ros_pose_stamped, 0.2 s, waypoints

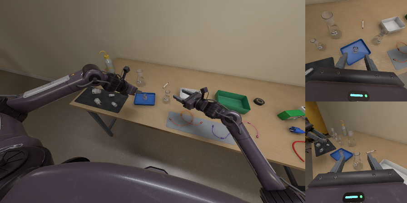R 589 -51 160, 62 75 -26, 77 -64 0, 70. L 559 221 165, 61 -27 -75, -41 -91 0, 53. Camera 129 18 622, 61 14 -78, 22 -98 0
right_pose: {position: {x: 0.5891, y: -0.0511, z: 0.1601}, orientation: {x: -0.717, y: -0.338, z: -0.551, w: 0.259}}
right_gripper: {position: 0.0699}
left_pose: {position: {x: 0.5593, y: 0.2215, z: 0.1651}, orientation: {x: 0.914, y: -0.196, z: 0.348, w: 0.075}}
left_gripper: {position: 0.0527}

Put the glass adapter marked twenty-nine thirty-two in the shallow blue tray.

right_pose: {position: {x: 0.5894, y: -0.0514, z: 0.1600}, orientation: {x: -0.717, y: -0.338, z: -0.552, w: 0.259}}
left_pose: {position: {x: 0.5584, y: 0.2219, z: 0.1662}, orientation: {x: 0.914, y: -0.196, z: 0.347, w: 0.076}}
